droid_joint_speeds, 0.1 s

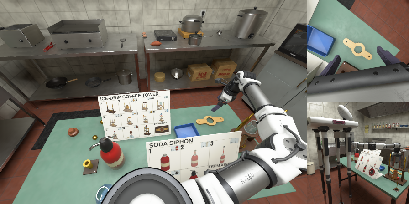R joints 83 91 -91 67 -80 79 -66, 701 -467 947, 21 10 -97, 74 -67 9, 110. Torso joints 683. Base. Head -7 46. Camera 250 -10 1476, 69 -8 -72, -12 -99 0

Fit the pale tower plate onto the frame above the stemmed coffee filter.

[-0.26, -0.19, -0.31, -0.32, -0.29, -0.06, -0.67, 0.00, 0.000, 0.000, 0.000, 0.00, 0.00, 0.00]
